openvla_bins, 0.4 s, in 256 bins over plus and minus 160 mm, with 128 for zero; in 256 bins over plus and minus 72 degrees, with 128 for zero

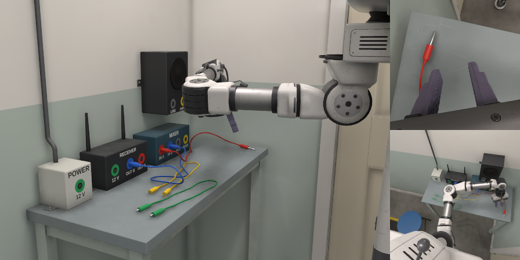R 145 -10 1432, 37 90 23, -2 25 -97, 36. Base. Camera 398, 0 -98 -22

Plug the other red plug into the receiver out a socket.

138 129 171 129 174 138 84 128 128 128
